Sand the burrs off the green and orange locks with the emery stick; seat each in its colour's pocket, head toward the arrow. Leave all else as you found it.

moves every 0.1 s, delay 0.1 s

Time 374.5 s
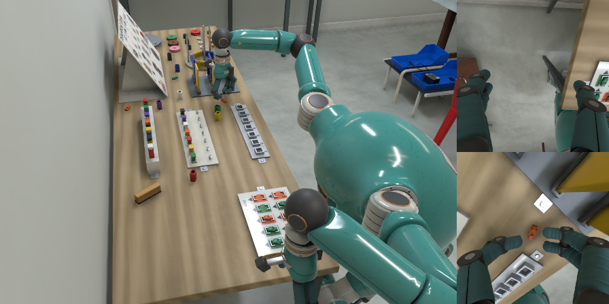C538 R495703600501600500557499582028t500476630i512522631m488522631e568656605 L531681368500600500481500598126t500575645i512426647m488426647e590654335

R501514500500501500500m500495500
R500508500t500506500i500494500m500495500
R500504500i500494500m500495500
Rt500502500i500494500m500495500
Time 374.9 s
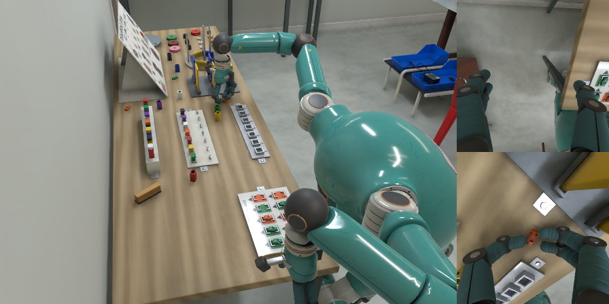C538 R496709600501600500558499582017t500482630i512517631m488517631e569656605 L531681368500600500481500598126t500575645i512426647m488426647e590654335

R500501500t500502500i500494500m500495500
Rt500503500i500494500m500495500
Rt500504500i500494500m500495500
Rt500504500i500494500m500495500
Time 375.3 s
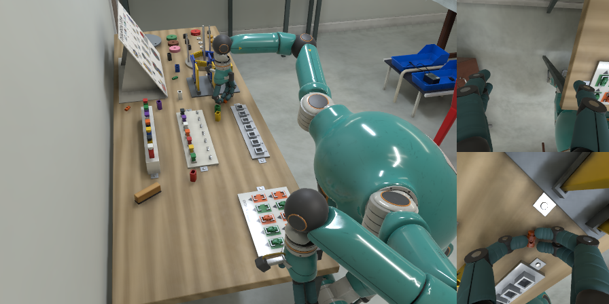C538 R496709600501600500558499582009t500485630i512510631m488512631e569656605 L531681368500600500481500598126t500575645i512426647m488426647e590654335

R500499500t500502500i500498500m500495500
R500493500t500501498i500498498m500499499
R500486498t500504497i500496497m500498498
R501481492t500507495i500494496m500496497e498502501
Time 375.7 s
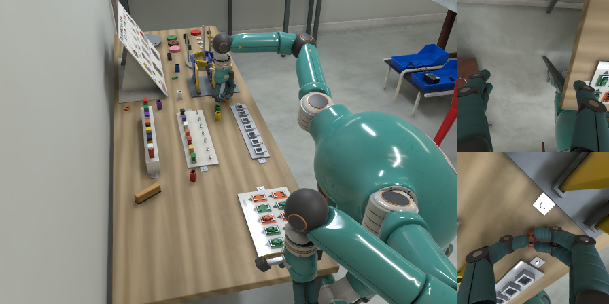C538 R496707600501600500558499582006t500485631i512508632m488509631e569656605 L531681368500600500481500598126t500575645i512426647m488426647e590654335

R501478483t500509494i500492495m500494496e496503501
R500475468
R499476453500499500500
R497482442500494500500t500509495
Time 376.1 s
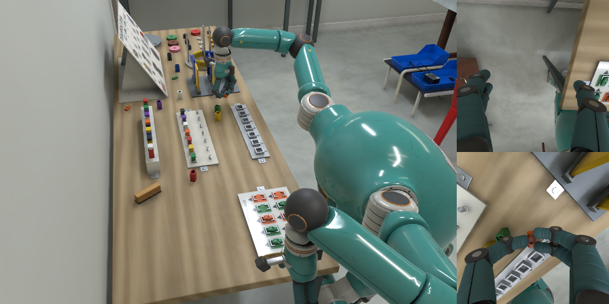C538 R496696587501600501557499582006t500486630i512508632m488509631e565656605 L531682368500600500481500598126t500575645i512426647m488426647e590654335

R496489437499490500500
R496495436499488500500
R497498435499487500500
R498500434499487500500
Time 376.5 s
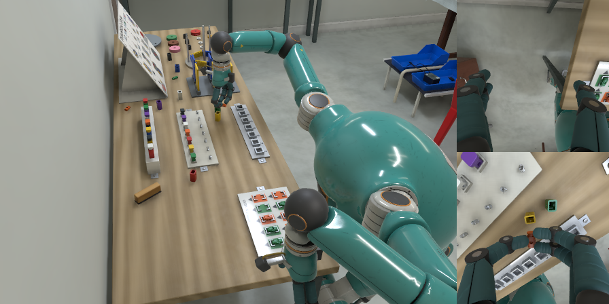C538 R494693559500600501542499591006t500486630i512508632m488509631e551654602 L531681368500600500481500598126t500575645i512426647m488426647e590654335

R500500434499487500500
R503501435499487500500
R506501435499488500500e451496474
R509502435499488500500e452495470
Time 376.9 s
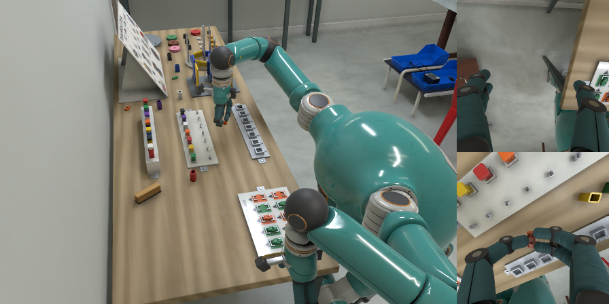C538 R495693535501600501527499596006t500486630i512508631m488509631e535655597 L531681368500600500481500598126t500575645i512426647m488426647e590654335

R512502435499487500500e452495464
R516503437499487499500e454496459
R520503438499487500500e458494454
R526504440499487500500e463492451
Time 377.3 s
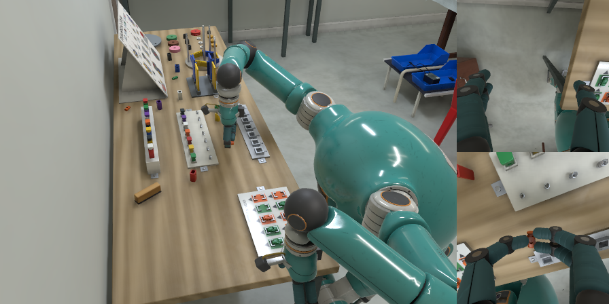C538 R501694507501600501508499600006t500486630i512508631m488509631e514652581 L531682368500600500481500598126t500575645i512426647m488426647e590654335

R531504443499488500500
R536504447499488500500
R541505450499488499500
R545508455499490499500
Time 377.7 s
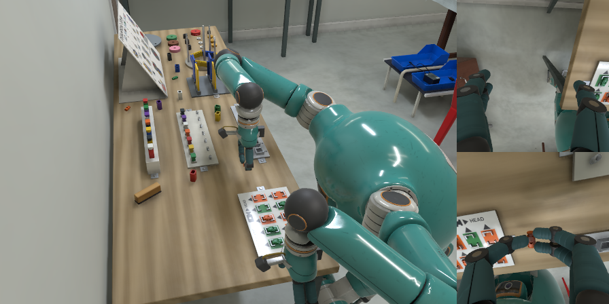C538 R515696483500600501489499599006t500486630i512508631m488509631e499649557 L531682368500600500481500598126t500575645i512426647m488426647e590654335

R545512459499493499500e490491442
R538514468499496500500e495492452
R529514478
R516509489
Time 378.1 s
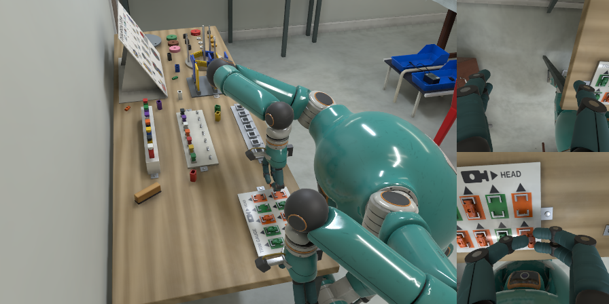C538 R533702467500600501480499598006t500486630i512508631m488509631e494645529 L531682368500600500481500598126t500575645i512426647m488426647e590654335

R505503497
hold
hold
hold
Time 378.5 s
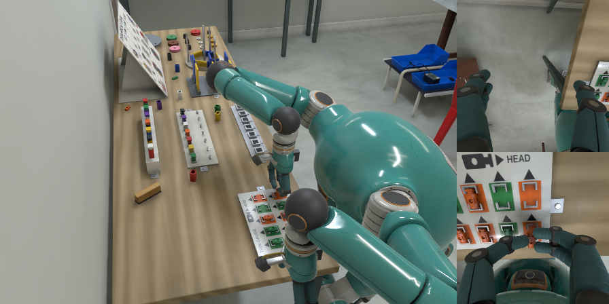C538 R535702466500600500481500598006t500486630i512508631m488509631e494645527 L531681368500600500481500598126t500575645i512426647m488426647e590654335

hold
R499507501500500499500
R498513501t500507496i500494497m500496498
R499511501t500503498i500498499m500498499
R500505500t500499500i500501500m500501500
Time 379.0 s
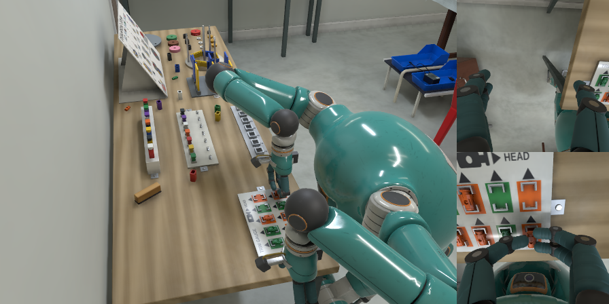C538 R534706466501600500481500598006t500486630i512508632m488509631e493648528 L531682368500600500481500598126t500575645i512426647m488426647e590654335

Rt500498500i500502500m500502500
Rt500496500i500504500m500504500
Rt500497500i500507500m500505500
Rt500499499i500505499
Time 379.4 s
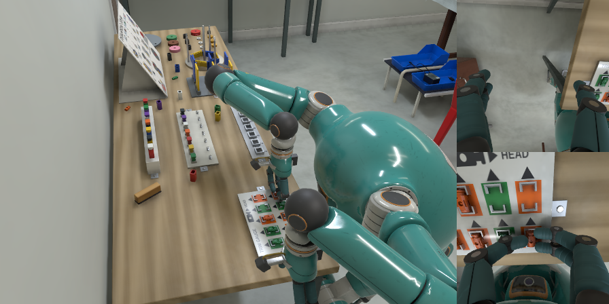C538 R534706466501600500481500598009t500484630i512510632m488511631e493648528 L531681368500600500481500598126t500575645i512426647m488426647e590654335

R500499500t500501499
R500493501
R499487501500501500500t500498500i500504500m500504500
R493483505500505500500t500496500i500505500m500505500
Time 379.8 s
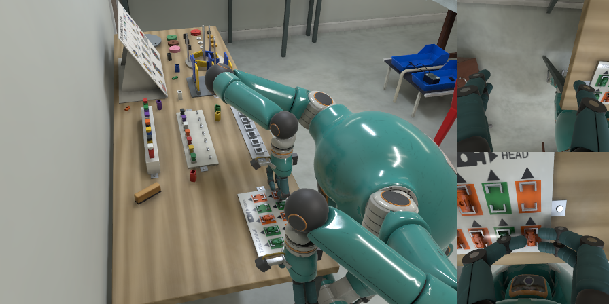C538 R534705466501600500481500598014t500483629i512515631m488514631e493648528 L531682368500600500481500598126t500575645i512426647m488426647e590654335

R485481511500511500500
R473479519500524500500
R463480526500537500500e512491547
R457483530500545500500e516492549
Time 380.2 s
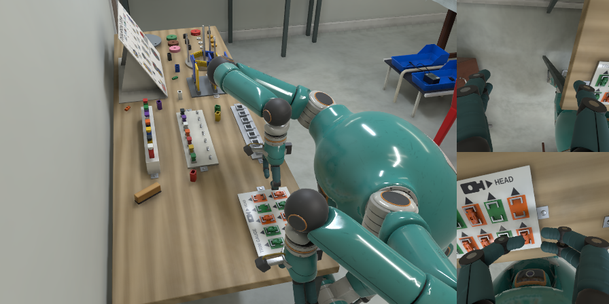C538 R526696472501600500507500600023t500479629i512519631m488519631e497643543 L531682368500600500481500598126t500575645i512426647m488426647e590654335

R457487530501545500500
R463491525501538500500
R471494519501529501500
R483497511500517501500
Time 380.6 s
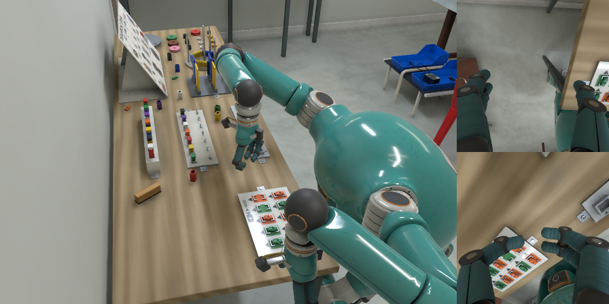C538 R511691483502600499558500581023t500479629i512520631m488519631e501643556 L531682368500600500481500598126t500575645i512426647m488426647e590654335

hold
hold
hold
B500498501
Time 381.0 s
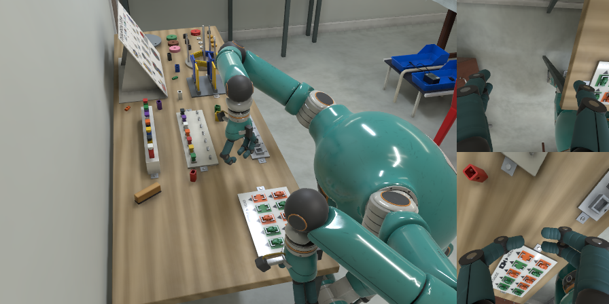C538 R506690486501600499570500571023t500479629i512520631m488519631e502644559 L531681368500600500481500598126t500575645i512426647m488426647e590654335

B499495504
B499489509
B498484514
B497478519
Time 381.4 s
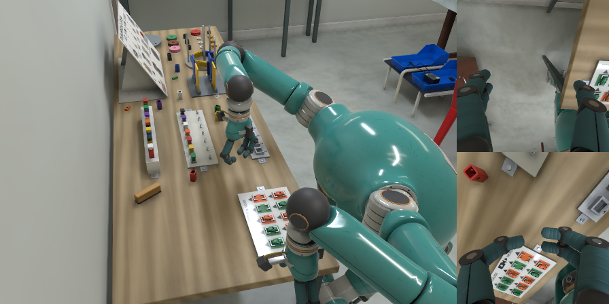C538 R506690486501600499569500573023t500479629i512520631m488519631e501643560 L532682369500600500480500598126t500575645i512426647m488426647e592654337

B497474523
B497470526
B496467528
B496465530
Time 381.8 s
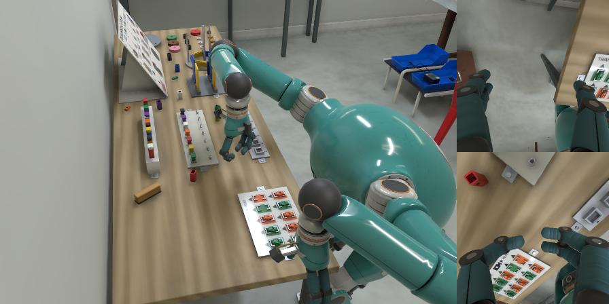C538 R505690490501600499564500577023t500479629i512520631m488519631e495643563 L538682375500600500473500596126t500575645i512426647m488426647e600654346

B496464531
B496463532
B496464532
B497465530
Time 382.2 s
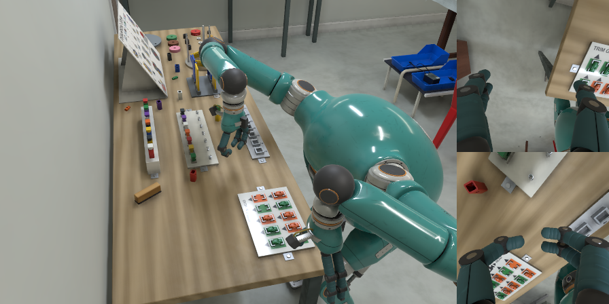C538 R502690496501600500556500583023t500479629i512520631m488519631e485643568 L546682385500600500465500594126t500575645i512426647m488426647e610654362

B497468528
B497471525
B497475522
B497479518
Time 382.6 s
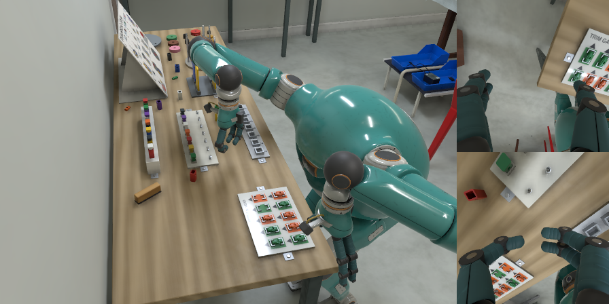C538 R499690501501600499549500587023t500479629i512520631m488519631e476643571 L552681394500600500457500590126t500575645i512426647m488426647e618654376

B498484514
B499490509
B500495504
hold
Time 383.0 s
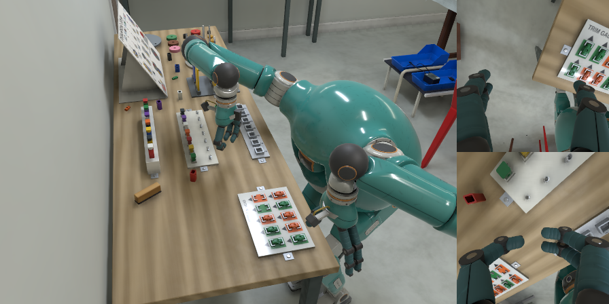C538 R497690504501600499545500589023t500479629i512520631m488519631e472643573 L555681399500600500453500588126t500575645i512426647m488426647e622654384

hold
hold
hold
R487496510500508500500
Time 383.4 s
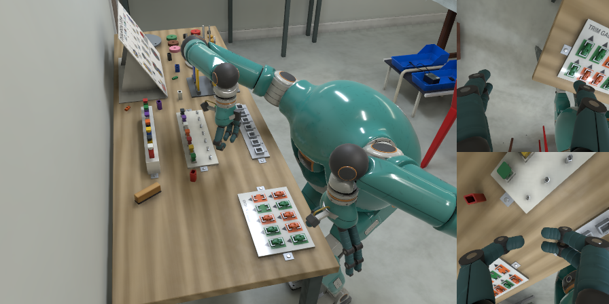C538 R497690504501600500545500589023t500479629i512520631m488519631e471643573 L555681399500600500453500588126t500575645i512426647m488426647e622654384

R473492520500517500500
R460489530500525500500
R453487536500530500500
R449487539501532500500
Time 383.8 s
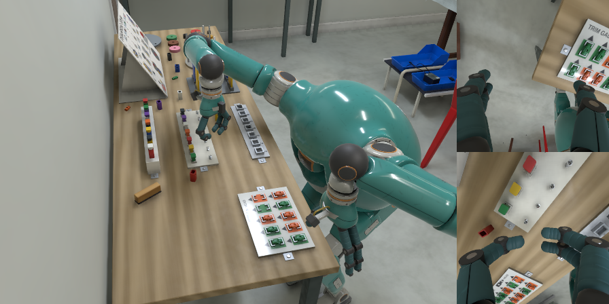C538 R485687513501600499568500573023t500479629i512520631m488519631e473645583 L555681399500600500453500588126t500575645i512426647m488426647e622654385

R448488539501533500500e512504531
R448489539501533500500e512503527
R448489540501533501500
R447491540501533501500
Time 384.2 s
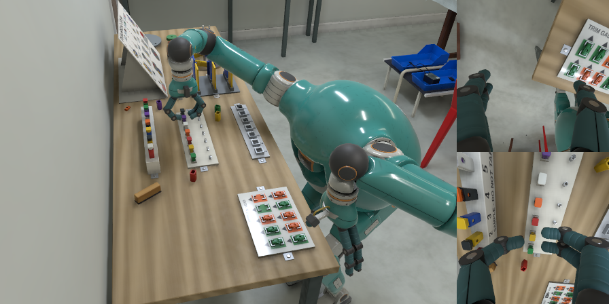C538 R462682530502600499595499532023t500479629i512520631m488519631e478647597 L555682399500600500453500588126t500575645i512426647m488426647e622654385

R447494540501533501500
R446496539501533501500
R446498539501532501500
R445499538501525501500
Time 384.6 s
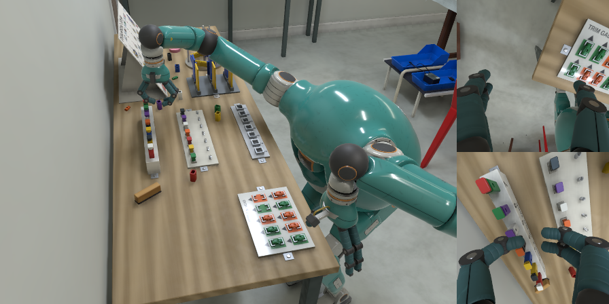C538 R439679548502600499599498483023t500479629i512520631m488519631e480649602 L555681399500600500453500588126t500575645i512426647m488426647e622654385

R445501537501517501500e493498487
R445505536501508501500e490497481
R448509535
R459521533
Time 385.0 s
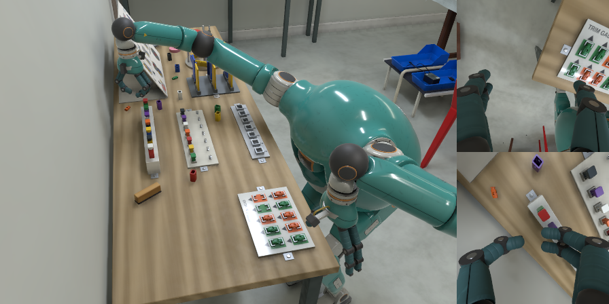C538 R414681566502600499593498462023t500479629i512520631m488519631e476650595 L555681399500600500453500588126t500575645i512426647m488426647e622654385

R472533531
R483539530
R491540530
R496534526500500500500
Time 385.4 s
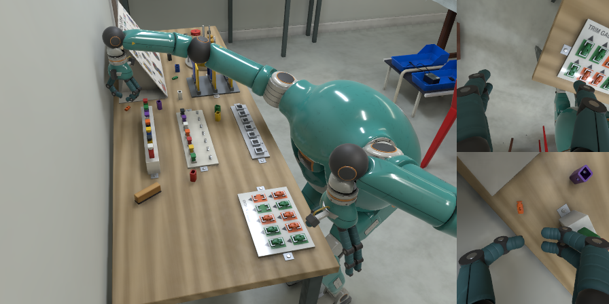C538 R405694578501600500593499463023t500479629i512520631m488519631e474654595 L555682399500600500453500588126t500575645i512426647m488426647e622654385

R498526521
R499514512
R500505504
hold
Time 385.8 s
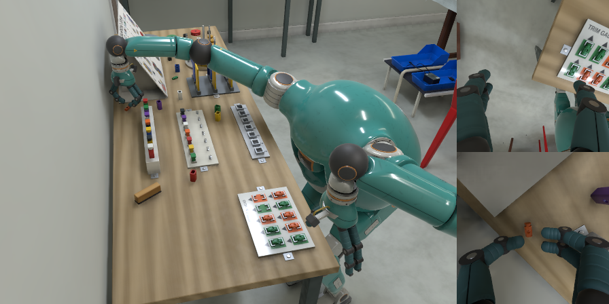C538 R405703586501600500593499462023t500479629i512520631m488519631e476658600 L555681399500600500453500588126t500575645i512426647m488426647e622654385

hold
R497503502500499500500
R496507505
R497510504
R499511502t500506500i500496500m500496500
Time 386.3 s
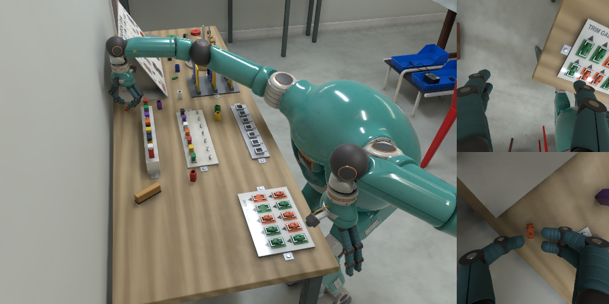C538 R404705587501600500593499463023t500479629i512520631m488519631e475659599 L555682399500600500453500588126t500575645i512426647m488426647e622654385

R500509500i500495500m500495500
R500507500t500506500i500495500m500495500
R500504500i500495500m500495500
Rt500502500i500495500m500495500
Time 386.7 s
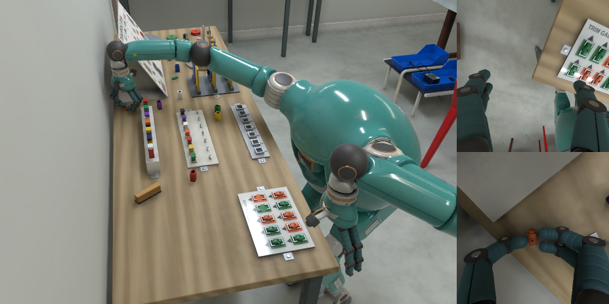C538 R403709587501600500593499463014t500485629i512516631m488515631e475660600 L555681399500600500453500588126t500575645i512426647m488426647e622654385

Rt500502500i500495500m500495500
Rt500503500i500495500m500495500
Rt500504500i500495500m500495500
R500499500t500500499i500499499m500499499
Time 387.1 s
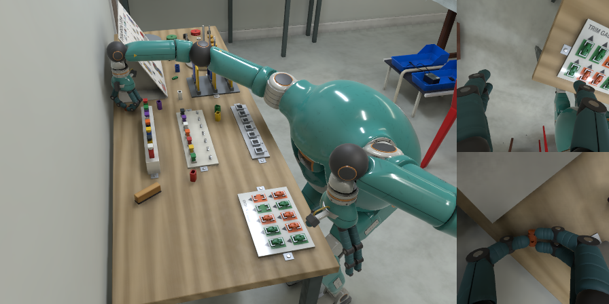C538 R403709587501600500593499463007t500487630i512511631m488510631e475660600 L555681399500600500453500588126t500575645i512426647m488426647e622654385

R500494500t500503497i500497498m500497498
R500487498t500506495i500495496m500495496
R501481491t500508495i500494496m500494496
R503477483
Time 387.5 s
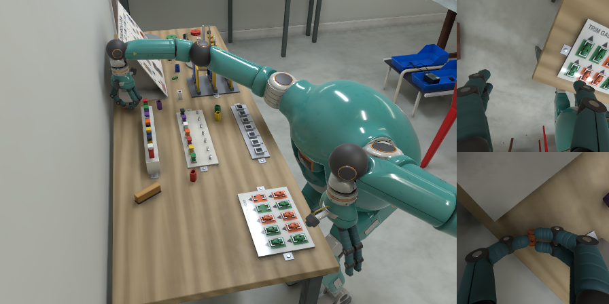C538 R404706587501600500593499463007t500486630i512510631m488510631e475659600 L555681399500600500453500588126t500575645i512426647m488426647e622654385

R505469476t500509495m500493497
R507463471501500501500
R509461468
R512463467500500500500e499483486
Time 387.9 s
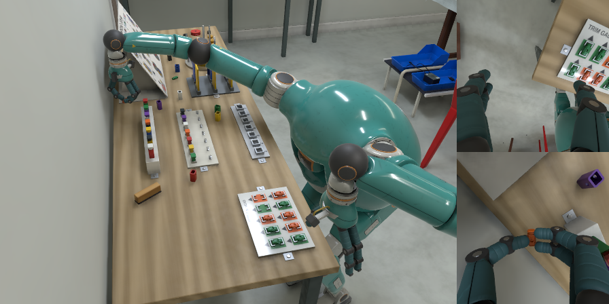C538 R405694577500600500593500463006t500486630i512510631m488510631e474655596 L555681399500600500453500588126t500575645i512426647m488426647e622654385

R521469462e503485494
R532477458
R540488456
R545496455499498500500
